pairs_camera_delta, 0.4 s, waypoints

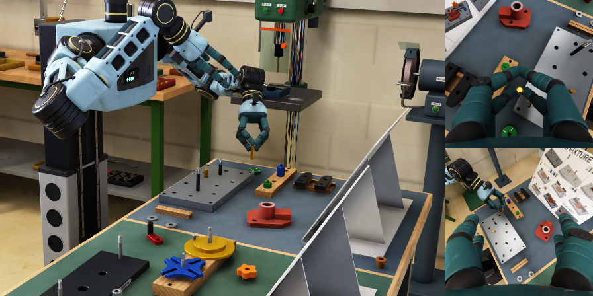R -19 -191 1587, 57 51 64, 54 36 -76, 112, tips 19 -66 131, 19 66 131, -19 66 131, -19 -66 131. L 91 -11 1869, 2 91 -41, -100 -2 -8, 0, tips 19 5 130, 19 -5 130, -19 -10 131, -19 12 131. Base. Camera 655, 3 -96 -29

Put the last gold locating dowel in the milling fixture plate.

R: position x=+0 y=+0 z=+0 rotation rx=+0.0 ry=+0.0 rz=-0.1 | L: position x=-92 y=+52 z=-56 rotation rx=-0.9 ry=+17.4 rz=+5.0 thumb thumb_x=+0 thumb_y=-13 thumb_z=-7 index index_x=+0 index_y=+21 index_z=-13 middle middle_x=+0 middle_y=+24 middle_z=-14 ring ring_x=+0 ring_y=-25 ring_z=-13 | base forward=+0 left=+0 turn_left=+0.0
